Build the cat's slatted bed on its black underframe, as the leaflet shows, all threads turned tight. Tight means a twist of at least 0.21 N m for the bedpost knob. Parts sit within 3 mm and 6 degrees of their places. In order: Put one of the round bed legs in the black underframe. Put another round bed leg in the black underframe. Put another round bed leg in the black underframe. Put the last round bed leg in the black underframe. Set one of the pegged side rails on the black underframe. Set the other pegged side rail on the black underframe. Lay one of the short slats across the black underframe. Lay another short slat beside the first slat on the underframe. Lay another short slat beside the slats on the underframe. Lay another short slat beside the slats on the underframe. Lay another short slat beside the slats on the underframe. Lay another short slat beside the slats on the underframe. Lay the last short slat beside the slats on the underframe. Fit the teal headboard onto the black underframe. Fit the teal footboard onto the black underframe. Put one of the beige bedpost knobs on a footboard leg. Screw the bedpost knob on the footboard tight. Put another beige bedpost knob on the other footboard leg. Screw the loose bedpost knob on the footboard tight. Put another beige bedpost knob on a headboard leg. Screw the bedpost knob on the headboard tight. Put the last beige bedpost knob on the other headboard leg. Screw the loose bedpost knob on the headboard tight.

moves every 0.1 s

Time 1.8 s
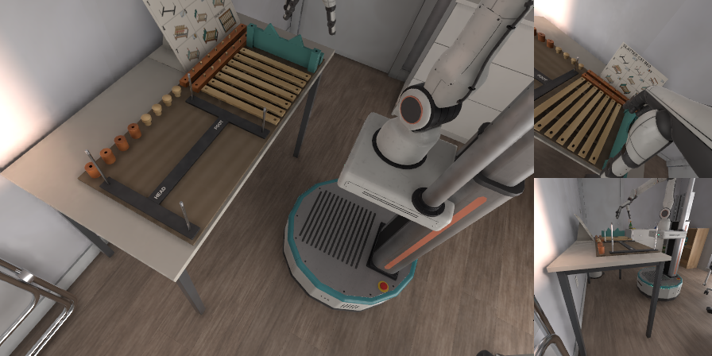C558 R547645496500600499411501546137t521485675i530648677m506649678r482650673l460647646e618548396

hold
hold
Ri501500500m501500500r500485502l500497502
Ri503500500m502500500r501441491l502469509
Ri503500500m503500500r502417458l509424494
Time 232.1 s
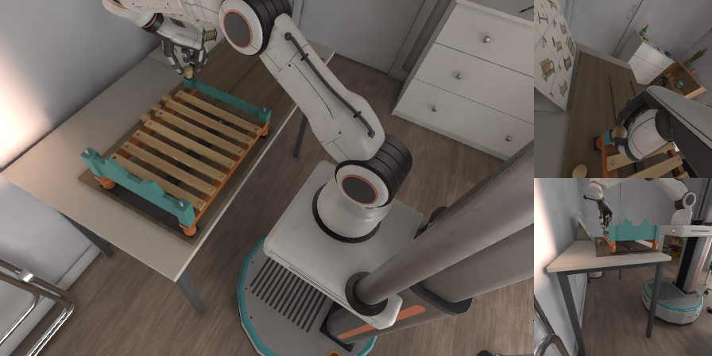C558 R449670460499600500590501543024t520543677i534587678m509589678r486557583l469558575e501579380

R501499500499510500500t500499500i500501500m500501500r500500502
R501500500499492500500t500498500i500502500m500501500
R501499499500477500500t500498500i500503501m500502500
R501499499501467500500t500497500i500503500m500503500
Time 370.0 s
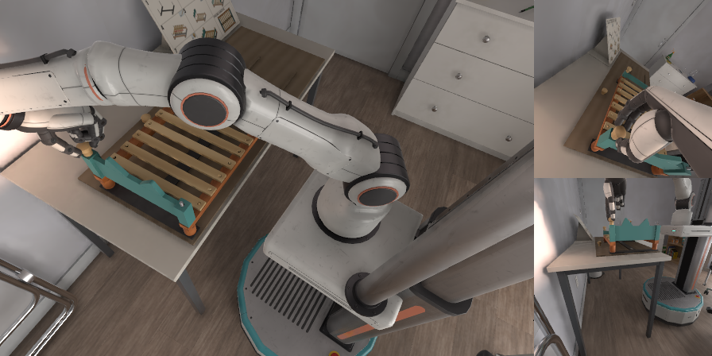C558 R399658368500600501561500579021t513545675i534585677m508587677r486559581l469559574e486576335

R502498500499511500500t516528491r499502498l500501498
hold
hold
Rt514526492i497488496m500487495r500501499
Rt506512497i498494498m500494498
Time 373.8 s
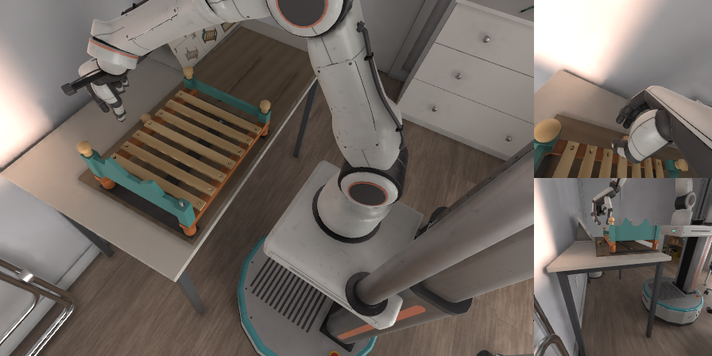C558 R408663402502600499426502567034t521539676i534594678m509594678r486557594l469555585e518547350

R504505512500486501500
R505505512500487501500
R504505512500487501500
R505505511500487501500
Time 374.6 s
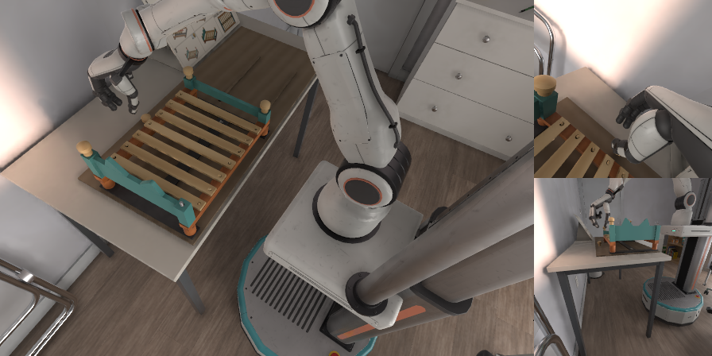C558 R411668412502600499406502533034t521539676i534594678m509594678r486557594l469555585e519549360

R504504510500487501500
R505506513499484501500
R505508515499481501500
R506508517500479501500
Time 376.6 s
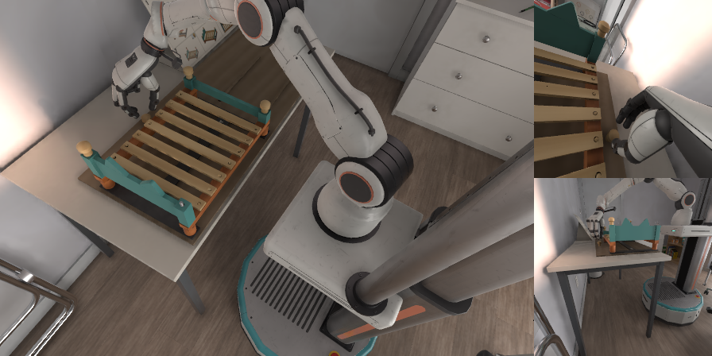C558 R415689430501600499411500455034t521539676i534594678m509594678r486557594l469555585e508577387

hold
hold
R501507499
R500515499
R500520499
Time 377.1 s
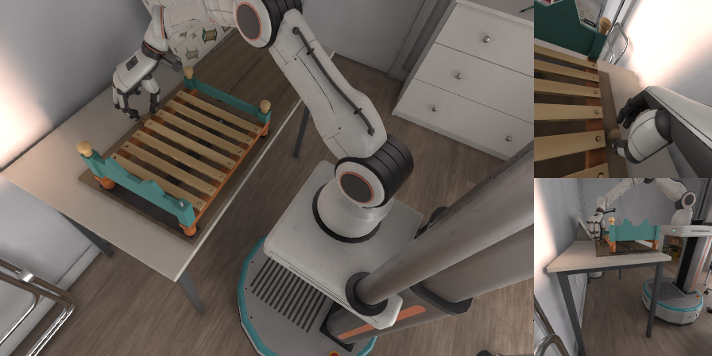C558 R415693430501600499411501455034t521539676i534594678m509594678r486557594l469555585e507579387

R500516499t500502500i500498500m500497500
R501510499t500504500i500496500m500495500
R501504499i500496500
Rt500504500i500496500m500495500
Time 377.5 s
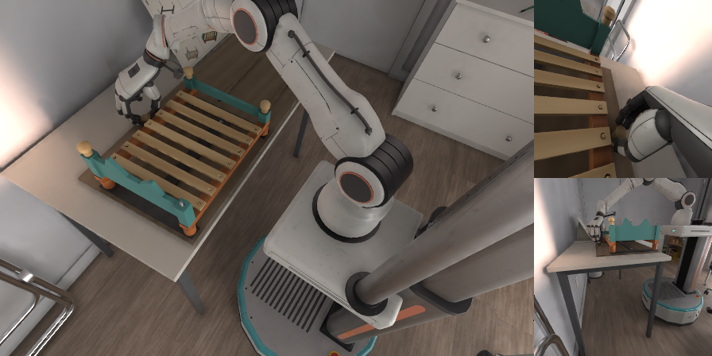C558 R415698429501600499411501455028t521542676i534591678m509591678r486557594l469555585e506581388

R501499500t500499500i500496500m499500500
Rt500498500i500496500
Ri500496500
Ri500495500
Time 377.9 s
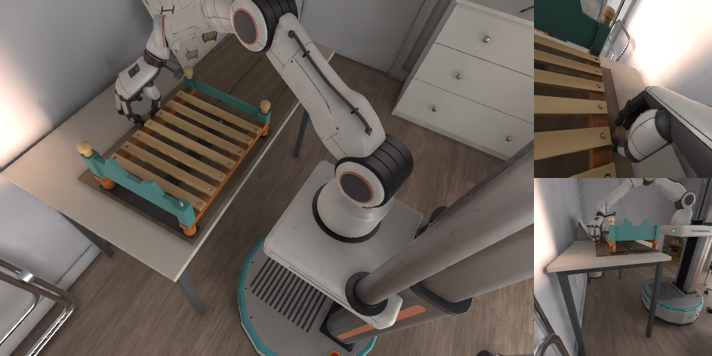C558 R415698430501600499411501455028t521540677i534587678m509591678r486557594l469555585e506581388

Ri500495500
Rt500505499i499499499m500498499
Rt501511498i499498499m500495499r500500496l501501497
R501497499t501512497i499497498m500495498l501501496
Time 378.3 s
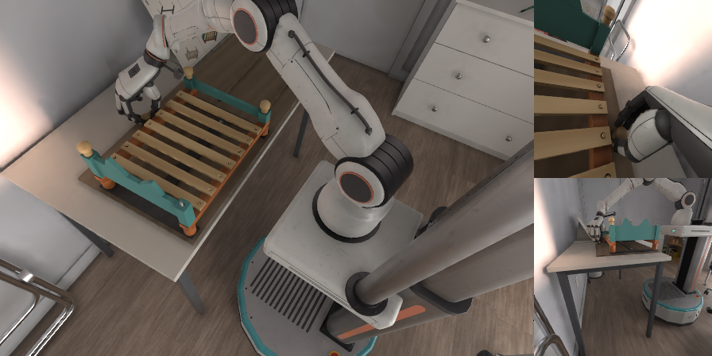C558 R415698430501600499411501455024t521542676i533584678m508590678r486557593l470556584e506581388

R501488499t501512498i499495499m500494498r500500496
R501476498t501512497i499494498m500492497r500500496l501501496
R503462494500502500500t501515496i499493498m500491497r499500496
R506456488500504500500r499500496l501501497
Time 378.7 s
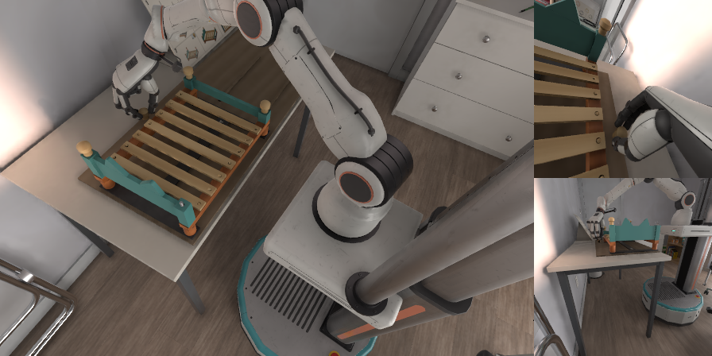C558 R415689429501600499410500456022t522543676i533583677m509590678r486557587l470557578e508575386

R510455479500508500500t501517495i499492497m500489496r500501496l500501497
R514459470500511500500t501519495i498491497m500488496r500501496l500501497
R518466461500513500500t501521494i498490497m499487495r500501496l500501497
R520474456500515499500r500501497l500501497
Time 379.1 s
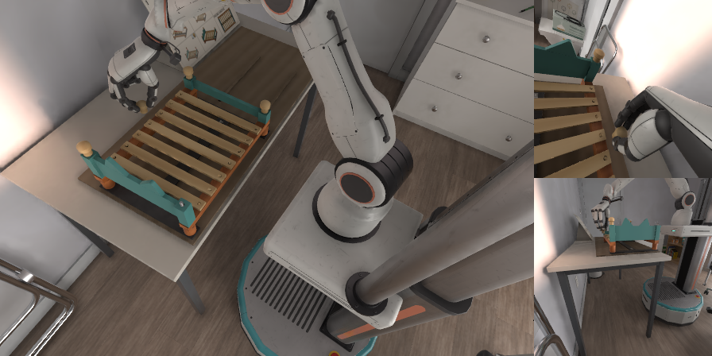C558 R421672417500600499404500471021t522544676i533582677m509589678r486558583l470558575e518555372

R521482454499516499500m499488495r499501497
R522485452499517499500
R523486453500517499500r499502499
R522486453500516500500
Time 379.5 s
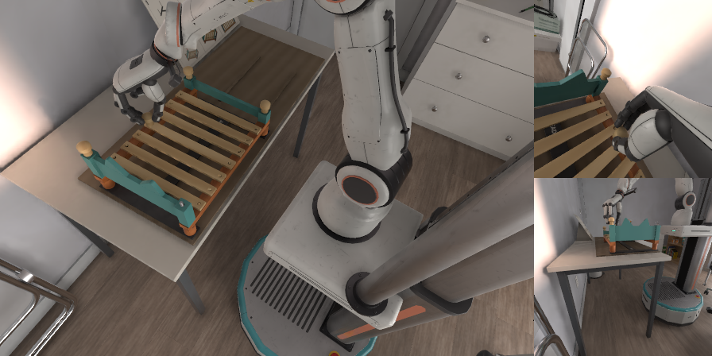C558 R431665397500600499400500497021t522544676i533582677m508589678r486559580l469559573e533541355

R520487456500515500500
R519488459500514499500
R516490465499511499500
R513492473499509499500
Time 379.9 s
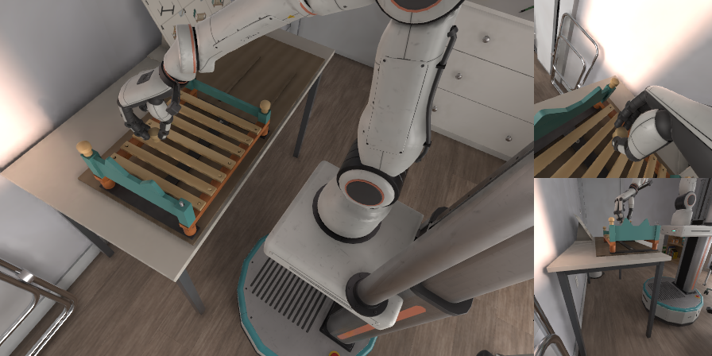C558 R439660380499600500402499518021t522544676i533582677m508589678r485560580l469559573e548535341

R510494479499507499500
R509494480500507499500
R510494480500507499500
R510493480499507499500
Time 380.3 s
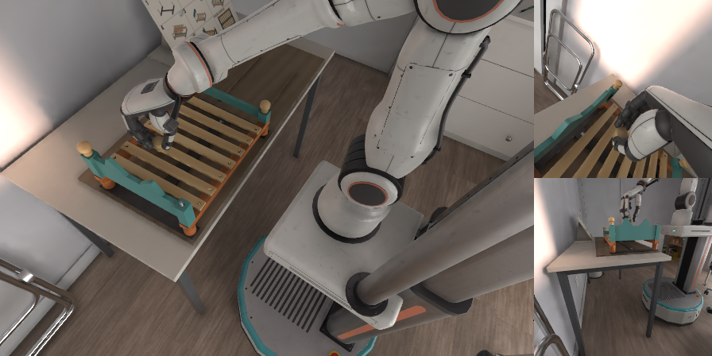C558 R444657371499600500404499529021t522544676i533582677m508589678r485560580l469559573e557534336

R509494480499507499500
R509494480500507499500
R509494480500507500500
R511493479499508500500
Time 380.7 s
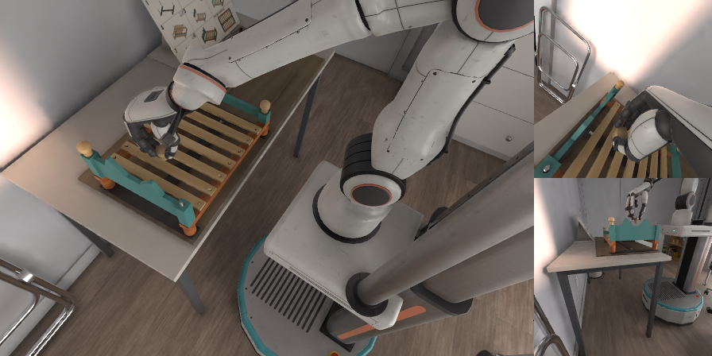C558 R448655362500600500408500539021t522544676i533582677m508589678r485560580l469559573e565533333

R512492474499509500500
R514492470500511499500t500521494i499492498r500501499
R516490465500513499500
R518489460499514499500
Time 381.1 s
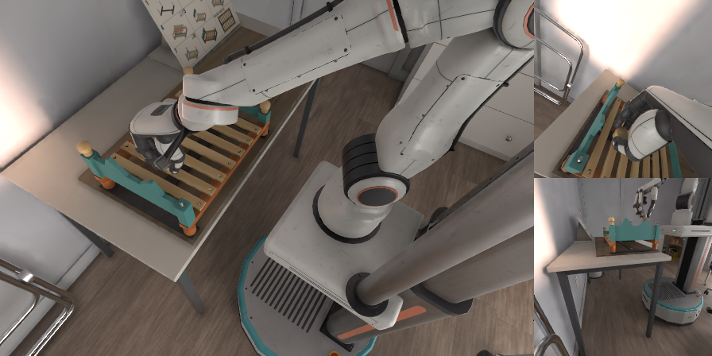C558 R454651350499600501415499553020t521544676i534581678m508589678r486561580l469559573e575534333

R520489457499515499500
R518494463499513499500
R513501472499510499500
R508511484499506498500i498494497m500487494
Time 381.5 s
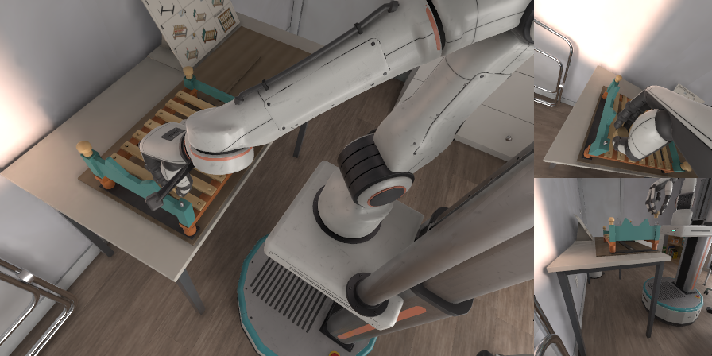C558 R462648335498600501428497569019t521545676i534580677m508590678r486561580l469559573e579535338

R504516492
R502512498i499498499m500485494
R501503500
hold
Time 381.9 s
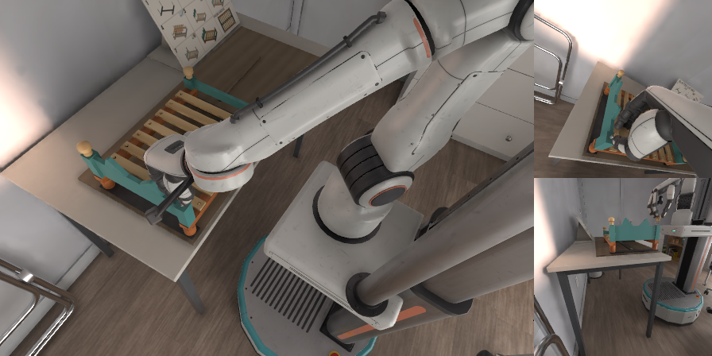C558 R463652333500600501429499570017t522546676i533578676m509590678r486561580l469559573e576534337

hold
hold
hold
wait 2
Rt499518494i500499500m499484493
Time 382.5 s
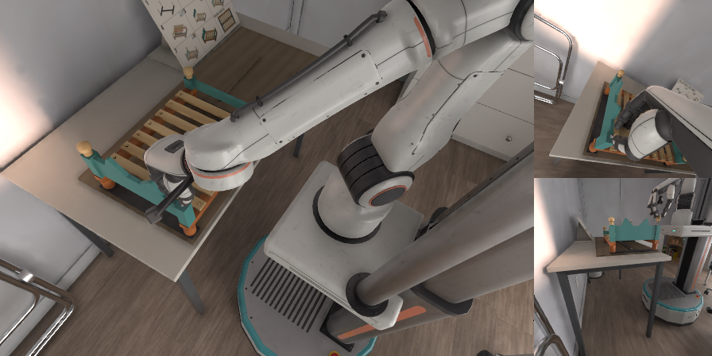C558 R463652333500600500429500570017t522546676i533578676m509590678r486561580l469559573e576534337

R500500501
R500500502
hold
hold
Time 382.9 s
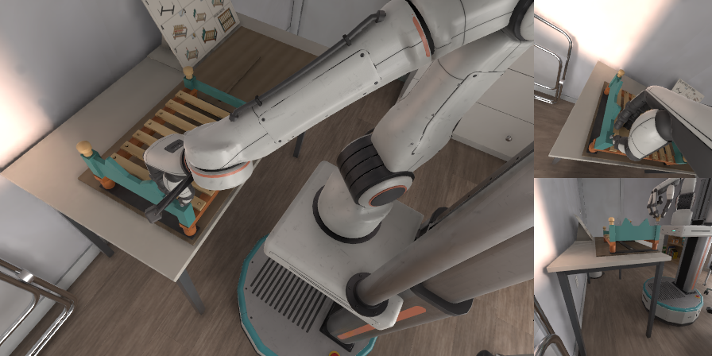C558 R463652333500600500429500570017t522546676i533578677m508591678r486561580l469559573e576534337

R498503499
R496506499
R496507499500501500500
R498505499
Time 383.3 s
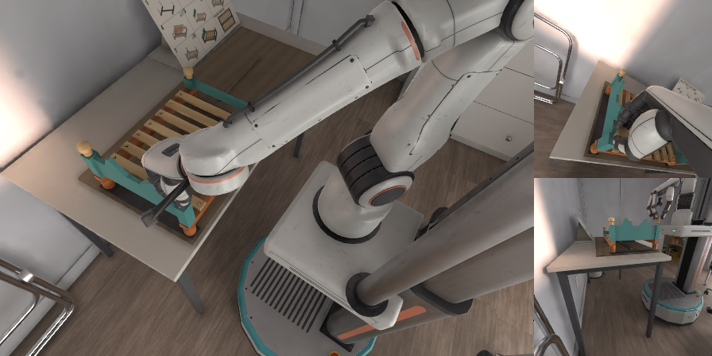C558 R461655333500600501429500571017t522546676i533578677m508590678r486561580l469559573e572534336

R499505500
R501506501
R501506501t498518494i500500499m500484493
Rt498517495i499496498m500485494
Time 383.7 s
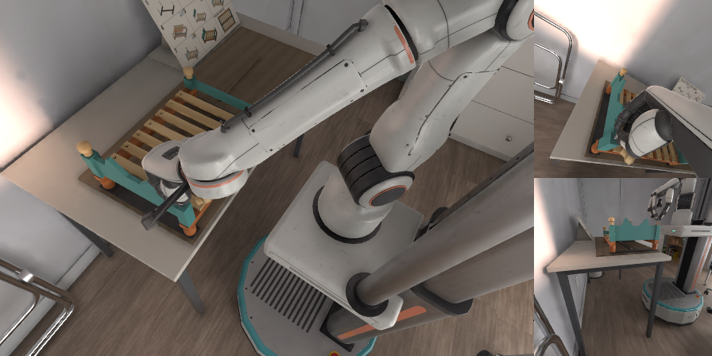C558 R461657332500600501429500571000t520561671i533577676m508576672r486561580l469559573e570534336

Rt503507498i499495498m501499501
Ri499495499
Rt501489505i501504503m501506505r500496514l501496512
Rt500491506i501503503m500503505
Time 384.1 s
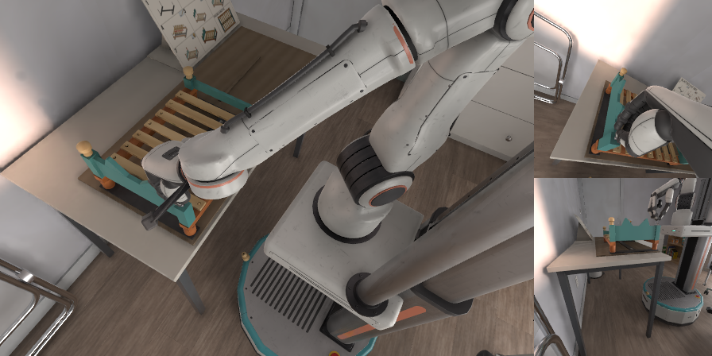C558 R461657332500600501429500571000t522557674i533577677m509580676r486557587l470556579e570534336

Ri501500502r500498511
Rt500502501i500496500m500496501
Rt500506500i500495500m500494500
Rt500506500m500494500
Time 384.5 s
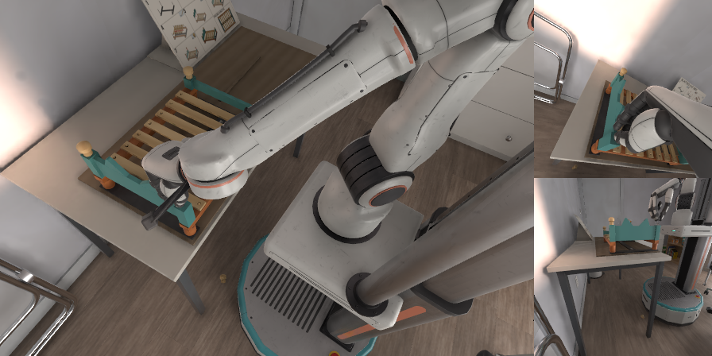C558 R461657332500600501429500571000t521557677i534574678m509576678r486557594l470555584e570534336

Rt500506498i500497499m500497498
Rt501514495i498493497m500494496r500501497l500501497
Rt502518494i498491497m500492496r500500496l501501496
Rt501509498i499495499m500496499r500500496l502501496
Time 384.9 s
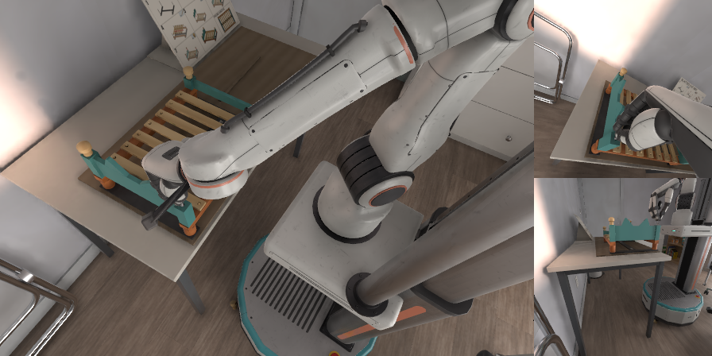C558 R461657332500600501429500571000t521561676i534573678m509573677r486557590l470556581e570534336

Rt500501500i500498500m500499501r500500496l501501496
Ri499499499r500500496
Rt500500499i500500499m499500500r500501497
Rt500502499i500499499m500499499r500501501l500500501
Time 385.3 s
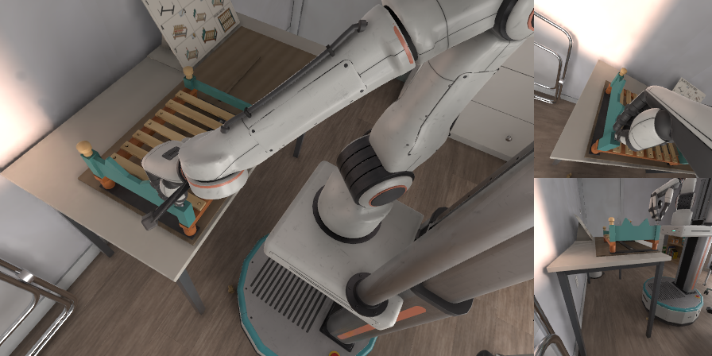C558 R461657332500600501429500571000t521559676i534573678m509574678r486558586l470557578e570534336

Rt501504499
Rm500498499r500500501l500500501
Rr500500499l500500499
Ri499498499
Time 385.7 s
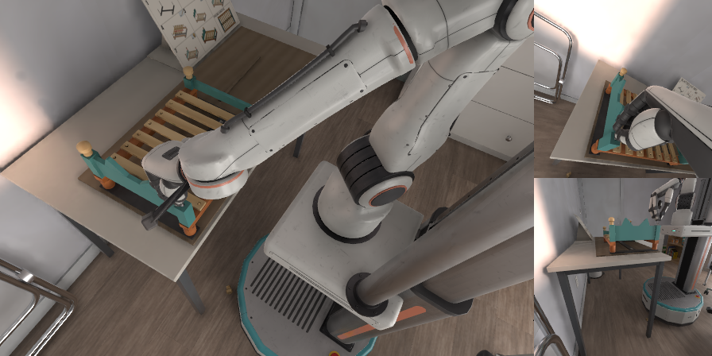C558 R461657332500600501429500571000t522560676i534573678m509574678r486558587l469557579e570534336

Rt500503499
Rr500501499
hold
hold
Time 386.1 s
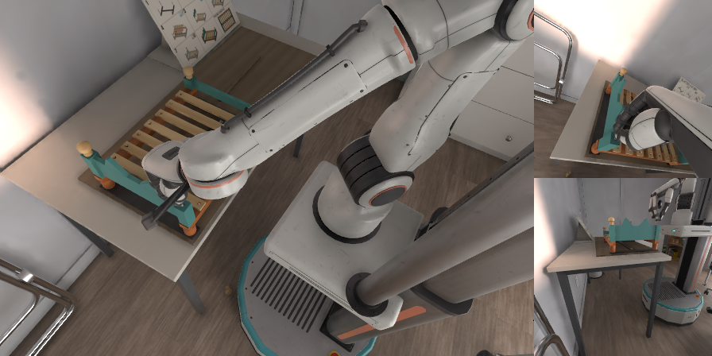C558 R461657332500600501429500571000t521560676i534573678m509574678r486559586l469557578e570534336

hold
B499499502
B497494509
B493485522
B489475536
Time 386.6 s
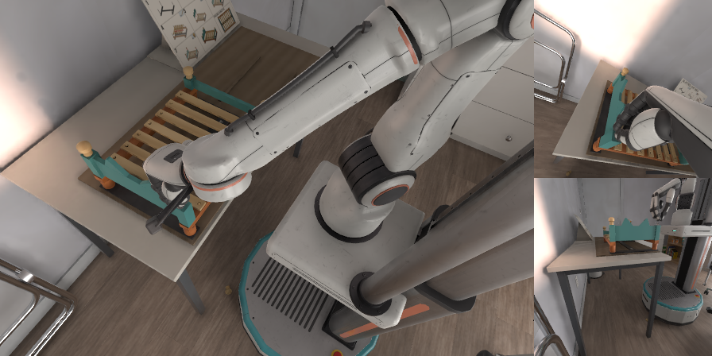C558 R463657330500600501427500569000t521560676i534573678m509574678r486559586l469557578e573534337

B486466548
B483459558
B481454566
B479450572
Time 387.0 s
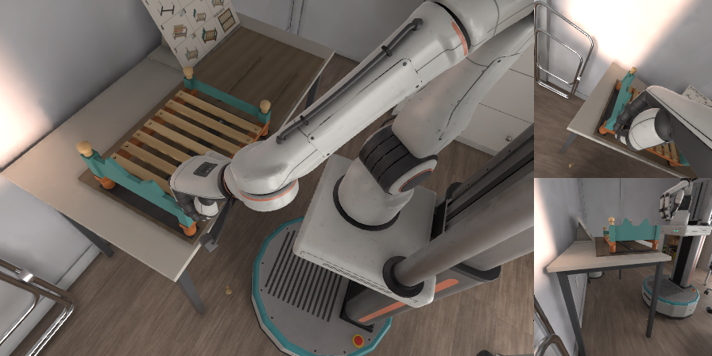C558 R479657322500600501417500555000t521560676i534573678m509574678r486559586l469557578e586534347

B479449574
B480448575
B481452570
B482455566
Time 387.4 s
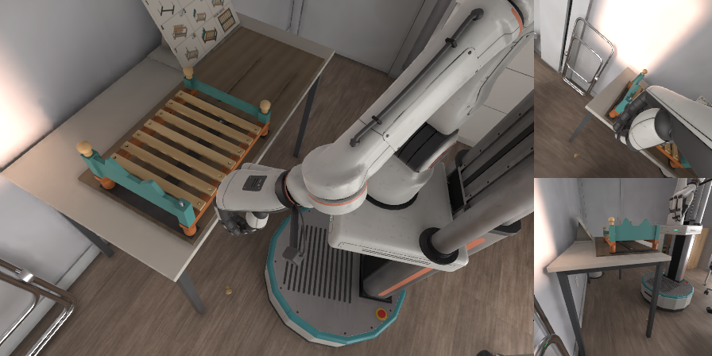C558 R501656316500600501407499536000t521560676i534573678m509574678r486559586l469557578e599534363

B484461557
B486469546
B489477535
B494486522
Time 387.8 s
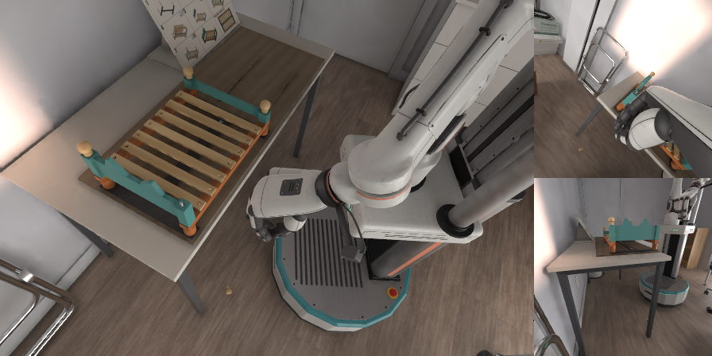C558 R516656314499600500402499522000t521560676i534573678m509574678r486559586l469557578e606534375

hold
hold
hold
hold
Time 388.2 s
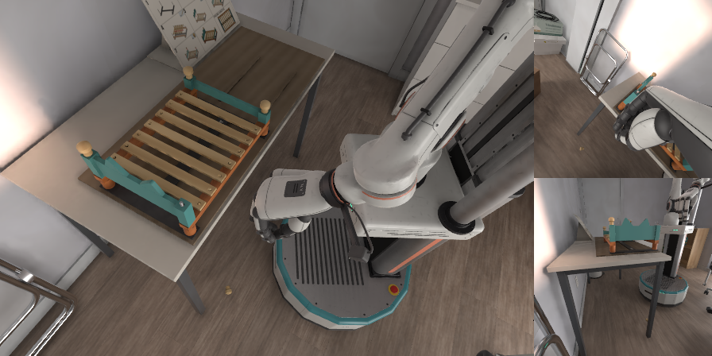C558 R517657314500600500402499521000t521560676i534573678m509574678r486559586l469557578e607534376

hold
hold
R500502501
R500505501e500505500
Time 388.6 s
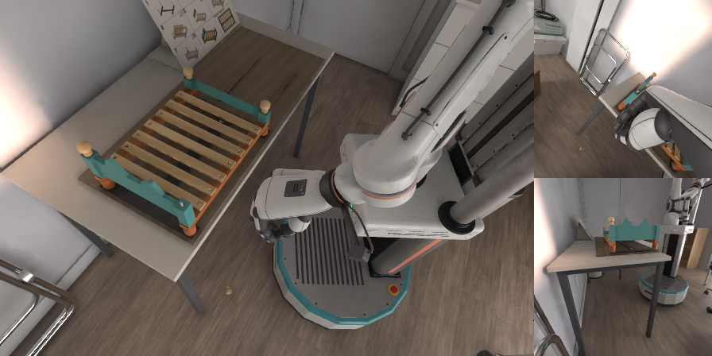C558 R517657314500600500402500521000t521560676i534573678m509574678r486559586l469557578e606534376

R500508501e501510501
R500511501e501514501
R500514501e500516500
R500518501e500519500
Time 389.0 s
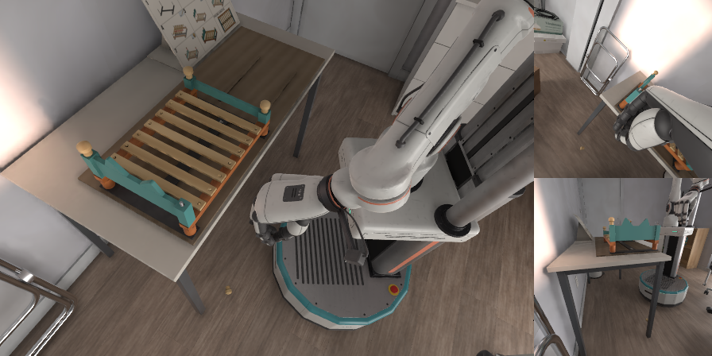C558 R517662314500600500402500521000t521560676i534573678m509574678r486559586l469557578e607539376

R501521500e500521500
R501523500e499521499
R500525501e498520497
R500524501e498520498
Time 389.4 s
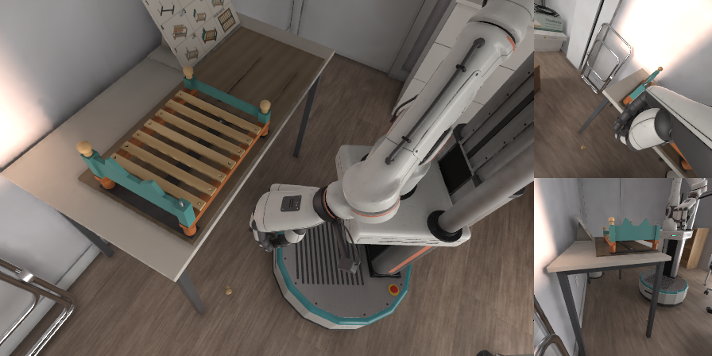C558 R517672314500600500402500521000t521560676i534573678m509574678r486559586l469557578e606548375

R500521501e500521500
R500520501e501521501
R500520501e501522501
R500520501e501521501
